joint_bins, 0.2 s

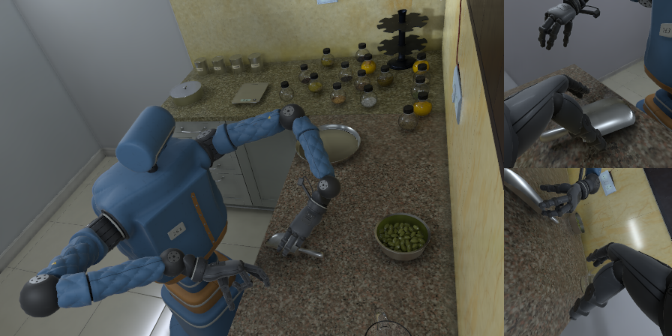R joints 136 44 -125 126 -138 35 -135, 556 -110 1011, 58 -5 -81, 42 87 24, 96, tips 17 -10 123, 29 104 124, 6 104 125, -13 40 66. L joints -63 138 54 88 161 -59 -62, 487 156 910, -41 -18 -90, -15 98 -13, 96, tips 17 11 123, 29 -103 124, 6 -105 125, -13 -40 67. Torso joints 270. Camera 1104 -411 1900, -61 49 -62, 74 63 -23

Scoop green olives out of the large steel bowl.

128 128 128 128 128 128 128 255 128 128 128 128 128 128 128 128 128 128 128 128 121 129 128 127 126 132 123 255 128 128 128 128 128 128 128 128 128 128 128 128 128
